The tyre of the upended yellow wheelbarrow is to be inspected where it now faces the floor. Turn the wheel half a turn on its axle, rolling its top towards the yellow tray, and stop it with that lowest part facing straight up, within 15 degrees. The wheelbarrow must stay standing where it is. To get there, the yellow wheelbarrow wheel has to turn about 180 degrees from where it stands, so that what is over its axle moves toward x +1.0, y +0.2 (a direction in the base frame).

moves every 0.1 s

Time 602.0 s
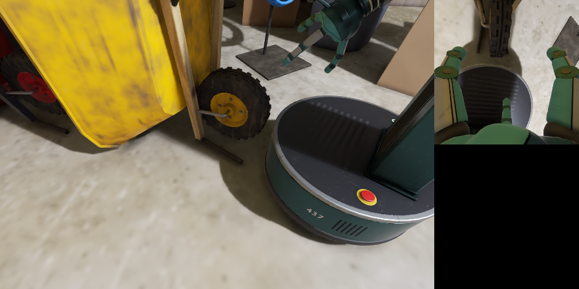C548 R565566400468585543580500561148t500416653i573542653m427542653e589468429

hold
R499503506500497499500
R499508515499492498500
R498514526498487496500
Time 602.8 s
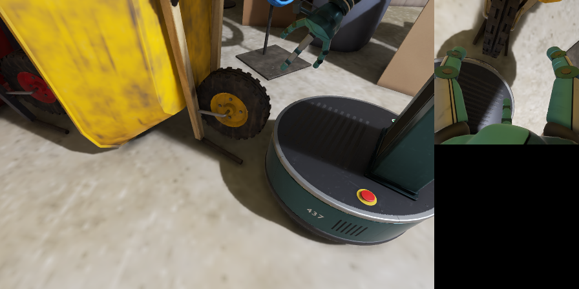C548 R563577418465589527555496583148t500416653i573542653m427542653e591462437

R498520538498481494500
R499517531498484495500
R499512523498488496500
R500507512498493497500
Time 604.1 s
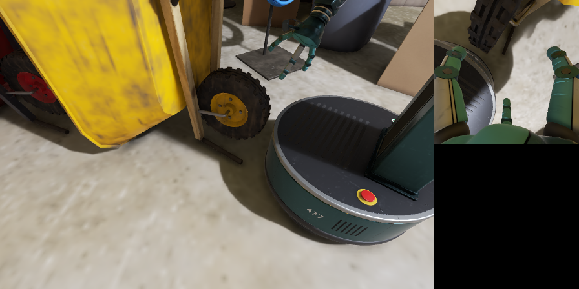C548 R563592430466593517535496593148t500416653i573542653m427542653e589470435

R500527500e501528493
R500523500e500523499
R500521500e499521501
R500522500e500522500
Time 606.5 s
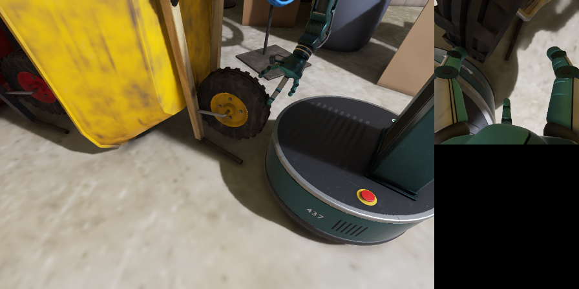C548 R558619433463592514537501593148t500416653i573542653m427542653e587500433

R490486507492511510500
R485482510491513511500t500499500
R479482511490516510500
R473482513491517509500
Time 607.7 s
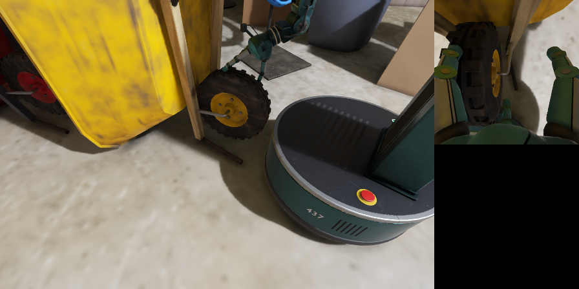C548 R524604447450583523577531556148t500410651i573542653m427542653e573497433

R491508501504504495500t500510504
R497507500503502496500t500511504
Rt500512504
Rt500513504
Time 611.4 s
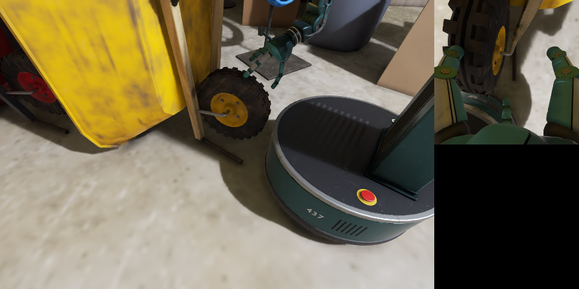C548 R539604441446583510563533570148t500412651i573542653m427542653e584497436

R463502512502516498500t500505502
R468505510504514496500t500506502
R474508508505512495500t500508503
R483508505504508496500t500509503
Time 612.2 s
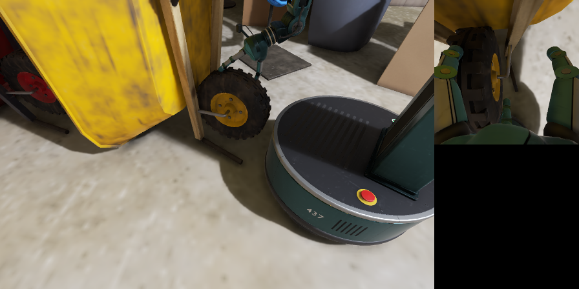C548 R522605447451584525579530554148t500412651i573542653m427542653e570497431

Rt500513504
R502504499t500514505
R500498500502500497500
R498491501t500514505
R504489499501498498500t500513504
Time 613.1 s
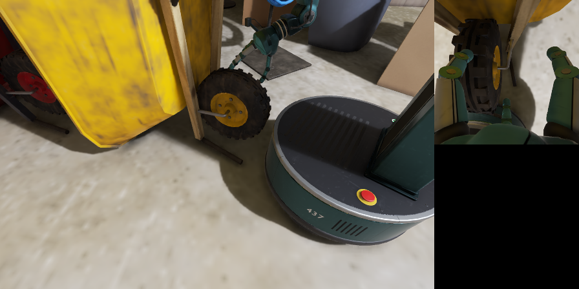C548 R531598443449584519573530561145t500425655i573542653m427542653e574489441

R544486481499491501500t500491497
R545487480500493500500
R545488479500494499500t500497499
R542488480500496499500
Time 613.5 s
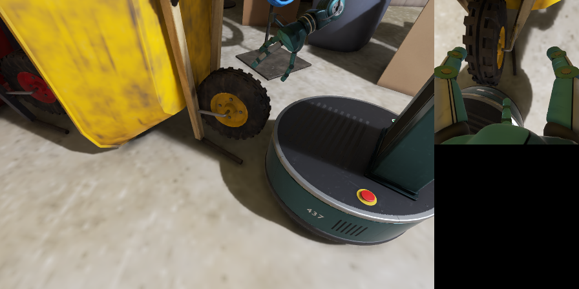C548 R550592435447584514566531568148t500416653i573542653m427542653e591484449

R537489482
R527491486500499500500
R516494492
R507497497
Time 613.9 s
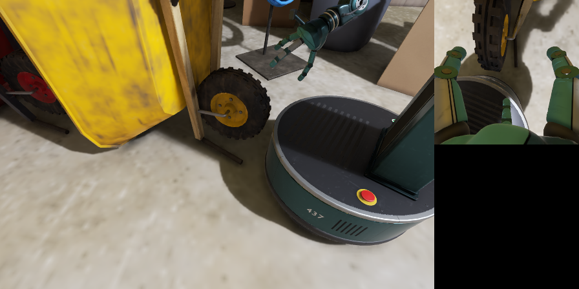C548 R561589429446583513565531570148t500416652i573542653m427542653e605482450

hold
hold
hold
hold
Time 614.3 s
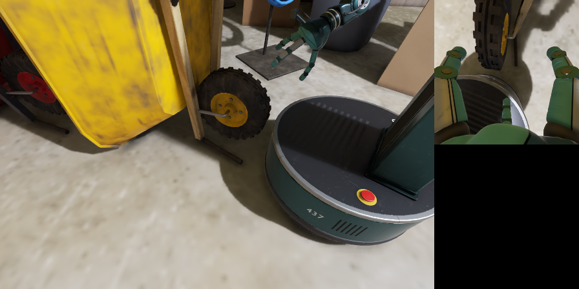C548 R562588429447584513565531570148t500416652i573542653m427542653e606482451

hold
hold
hold
hold
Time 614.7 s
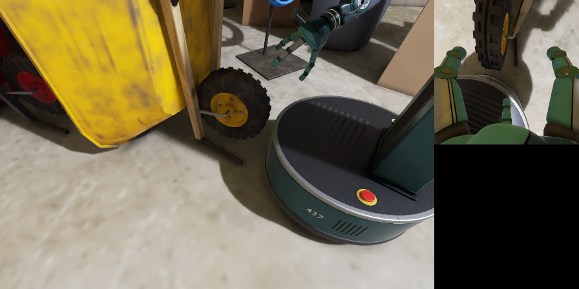C548 R562588429447584513565531570148t500416652i573542653m427542653e606482451

done
